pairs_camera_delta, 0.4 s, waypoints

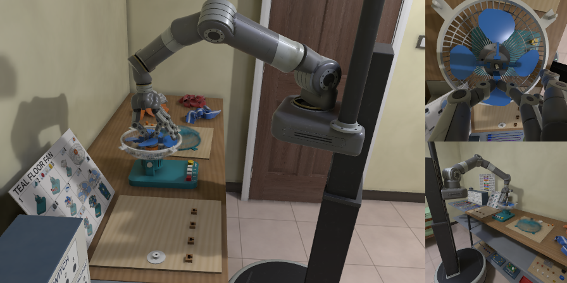R -248 -30 1444, 4 92 40, 100 -4 -1, 0, tips 0 -12 175, 30 98 176, 0 10 178, -30 98 176. Base. Camera 805, 6 -91 -42

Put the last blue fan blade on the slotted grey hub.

position x=-1 y=+5 z=+1 rotation rx=-0.1 ry=+0.0 rz=+0.0 grip=+1 thumb thumb_x=+0 thumb_y=+22 thumb_z=-11 index index_x=+0 index_y=+0 index_z=+0 middle middle_x=+0 middle_y=-34 middle_z=-20 ring ring_x=+0 ring_y=+0 ring_z=+0 | base forward=+0 left=+0 turn_left=+0.0
